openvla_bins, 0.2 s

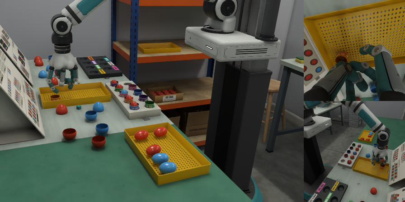R -347 -51 1278, -5 92 39, 76 29 -59, 20, tips 0 29 98, 32 -10 147, 5 -12 114, -6 -11 115, -31 -10 147. Camera 527, 5 -92 -39

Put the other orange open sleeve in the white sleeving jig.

125 122 121 133 116 128 36 128 128 128 128 128 128 128 128 128 128 128 128 128 128 128
